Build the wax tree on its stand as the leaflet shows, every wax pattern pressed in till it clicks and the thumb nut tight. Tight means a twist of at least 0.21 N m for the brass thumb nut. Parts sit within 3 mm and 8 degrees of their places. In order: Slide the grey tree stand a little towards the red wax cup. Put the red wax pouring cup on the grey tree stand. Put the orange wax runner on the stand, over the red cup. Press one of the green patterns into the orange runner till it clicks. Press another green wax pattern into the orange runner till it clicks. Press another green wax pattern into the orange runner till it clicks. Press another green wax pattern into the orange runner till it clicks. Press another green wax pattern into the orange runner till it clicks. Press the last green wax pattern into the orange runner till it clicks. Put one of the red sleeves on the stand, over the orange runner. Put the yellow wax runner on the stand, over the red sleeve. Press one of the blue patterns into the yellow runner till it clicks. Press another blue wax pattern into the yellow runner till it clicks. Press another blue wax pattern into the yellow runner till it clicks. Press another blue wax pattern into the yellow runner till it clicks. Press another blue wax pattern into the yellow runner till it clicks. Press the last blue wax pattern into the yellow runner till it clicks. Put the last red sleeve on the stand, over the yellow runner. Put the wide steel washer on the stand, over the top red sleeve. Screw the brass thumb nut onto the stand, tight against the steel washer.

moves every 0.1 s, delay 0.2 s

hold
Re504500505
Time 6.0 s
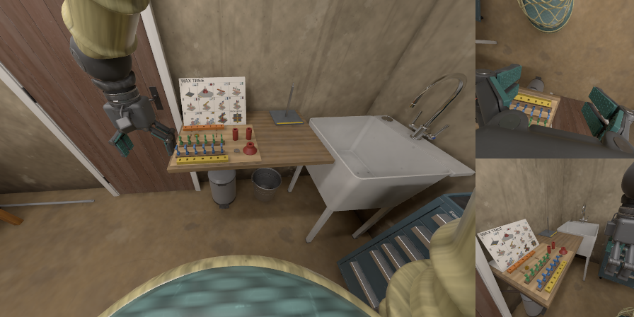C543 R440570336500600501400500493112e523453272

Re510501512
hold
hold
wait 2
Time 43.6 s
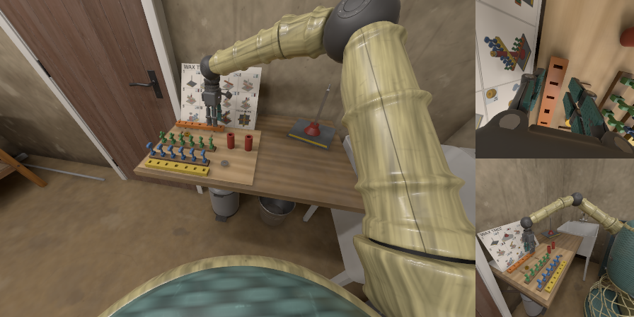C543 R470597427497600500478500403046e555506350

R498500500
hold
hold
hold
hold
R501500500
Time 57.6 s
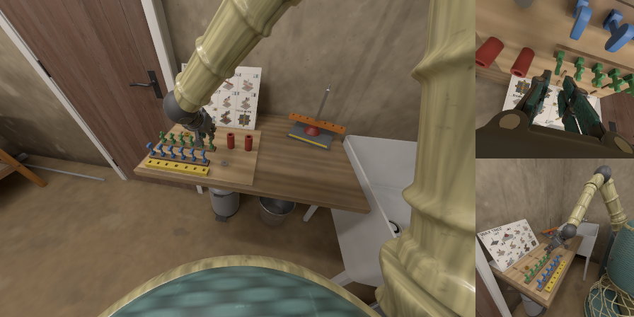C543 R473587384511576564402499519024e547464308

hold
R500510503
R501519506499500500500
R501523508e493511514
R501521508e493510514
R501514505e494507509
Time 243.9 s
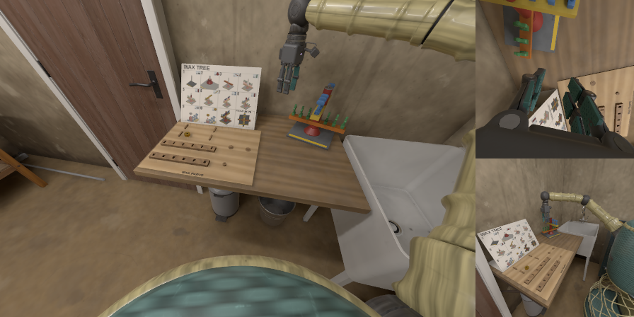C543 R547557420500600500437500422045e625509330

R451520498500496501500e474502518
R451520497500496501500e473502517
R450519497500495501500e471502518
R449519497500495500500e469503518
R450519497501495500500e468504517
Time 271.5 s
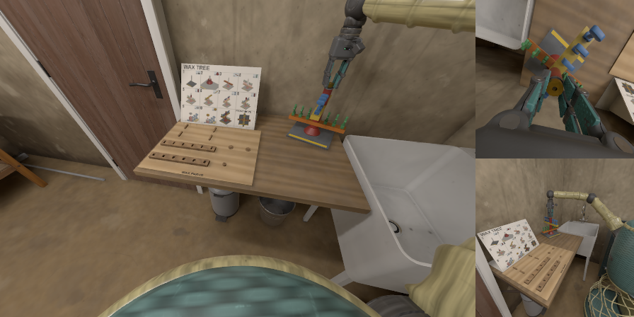C543 R598551423499600501406499534027e640502311

R499498499500553500500
R499498499500554500500e489485496
R499498499500554500500
R499498499499553500500e487484496
R499498499499554500500
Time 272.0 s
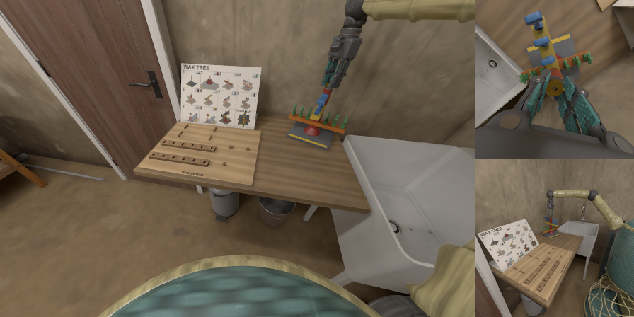C543 R598551423499600501480499598027e634494308

R499498499499554500500e484483497
R499498499499554500500
R499498499499539500500e486488498
R499498499499517500500
R499498499499504500500
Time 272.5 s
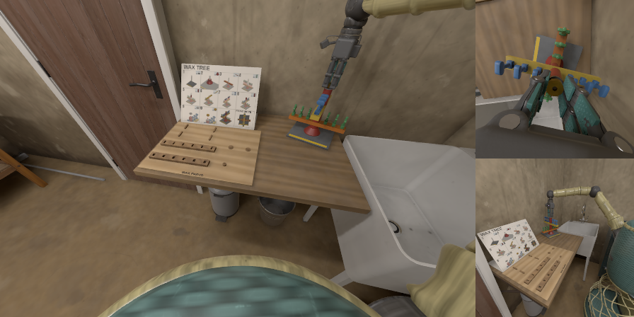C543 R598551423499600501572500570027e626485306

hold
R499498500499500500514
R499498500499500500511
hold
hold
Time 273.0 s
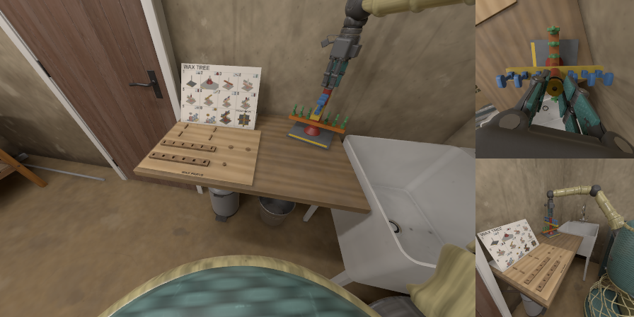C543 R598551423499600501577500563036e626485306

R500500499500499500500
R500500499500485500500
R500499500500464500500e513513503
R500500500500450500500
R500501500500447500500e517518504
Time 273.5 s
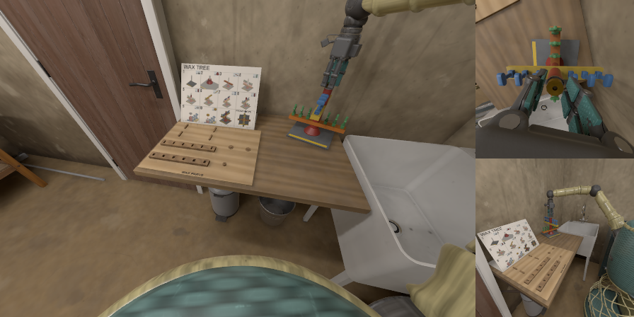C543 R598550423499600501565500576038e629488307

R499500500500447500500
R499500500500447500500e515518505
R499500500500446500500
R500500500500446500500e512517504
R499499500500446501500
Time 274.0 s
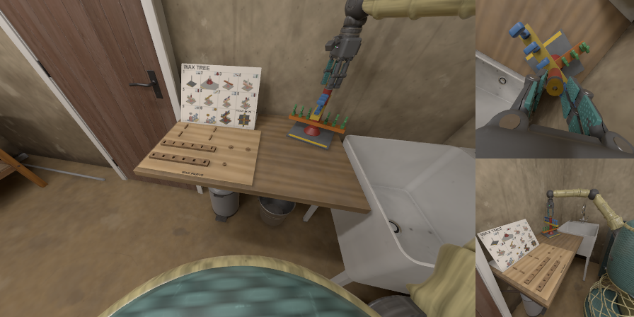C543 R598551423499600500470499595038e637497309

R499499499500446500500e510515504
R499500499500447500500
R500500500500449500500e508513504
R499500500500450500500
R499500500500449500500e506513504
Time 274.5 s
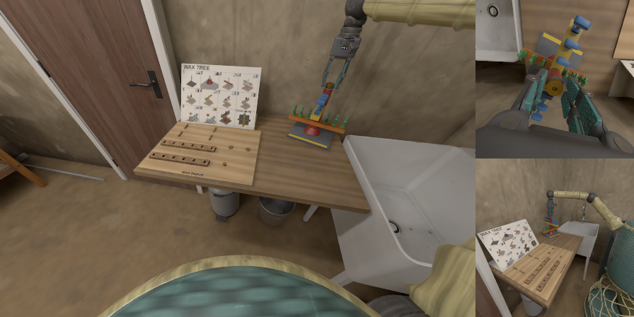C543 R598551423499600500403499524038e642505312

R499500500501448500500
R499499500501448500500
R499499499500449500500e505511504
R499500499500449500500
R500500500500449500500e504511504
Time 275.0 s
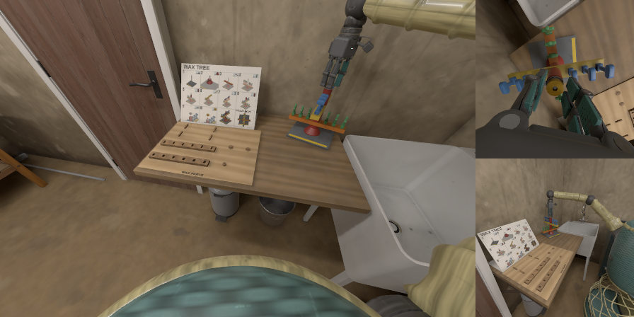C543 R598551423499600501426500433038e645511314

R500499500500450500500
R499499500500449500500e504510504
R498500500500449500500
R499500500500448500500e503510503
R499500499500449500500
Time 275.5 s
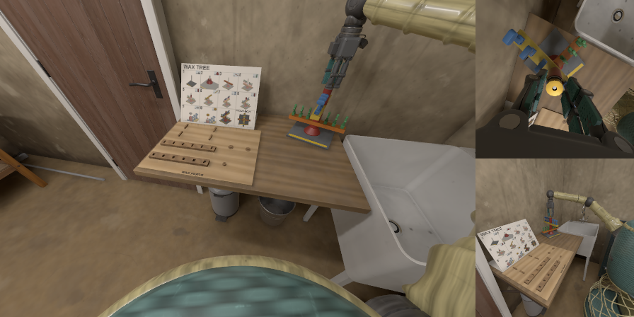C543 R598551423499600500514501401038e647516316

R500500500500449500500
R500499500501449500500e504510503
R499499499500449500500
R500500499500449500500
R499500500500450500500e502508503
